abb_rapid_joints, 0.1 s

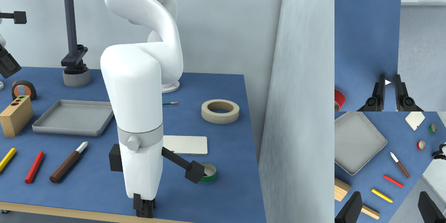R joints 33 -2 -1 129 37 40 -123, 452 -6 214, 5 50 -87, 77 54 35, 89. L joints 18 45 -20 88 19 50 72, 679 310 25, 0 0 -100, 99 -15 0, 17. Camera 1128 361 454, -89 -1 -46, 0 100 -2
T_ROB_R: MoveAbsJ [33.3,-2.2,-0.7,128.9,37.4,40.2,-122.7], vmax, fine, tool0;
T_ROB_R: g_MoveTo 89.0;
T_ROB_L: MoveAbsJ [17.7,45.4,-20.1,88.5,18.6,49.8,72.3], vmax, fine, tool0;
T_ROB_L: g_MoveTo 17.2;

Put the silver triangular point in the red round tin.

T_ROB_L: MoveAbsJ [17.7,45.4,-20.0,88.9,18.8,48.9,72.0], vmax, fine, tool0;
T_ROB_L: g_MoveTo 16.6;
